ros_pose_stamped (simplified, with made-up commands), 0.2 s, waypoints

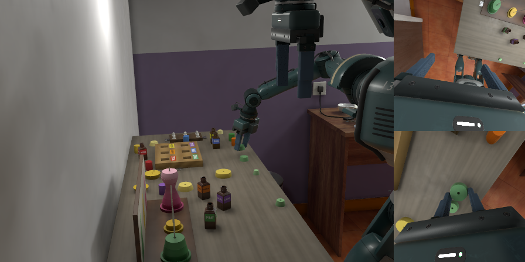R 321 -642 45, 18 -20 -96, -74 -67 0, 40. L 394 222 435, 0 0 -100, 0 -100 0, 110. Base. Camera 612 898 554, -7 -96 -27, -100 9 -4
right_pose: {position: {x: 0.3205, y: -0.6417, z: 0.0447}, orientation: {x: 0.906, y: -0.401, z: 0.124, w: 0.055}}
right_gripper: {position: 0.0402}
left_pose: {position: {x: 0.3944, y: 0.2224, z: 0.4347}, orientation: {x: -1.000, y: 0.000, z: 0.000, w: 0.000}}
left_gripper: {position: 0.1100}
base: {forward: 0.0000, left: 0.0000, turn_left: 0.000}

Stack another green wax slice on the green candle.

right_pose: {position: {x: 0.3409, y: -0.5910, z: 0.0567}, orientation: {x: 0.921, y: -0.364, z: 0.124, w: 0.054}}
right_gripper: {position: 0.0386}
left_pose: {position: {x: 0.3943, y: 0.2223, z: 0.4346}, orientation: {x: -1.000, y: 0.000, z: 0.000, w: 0.000}}
base: {forward: -0.0001, left: -0.0001, turn_left: 0.000}
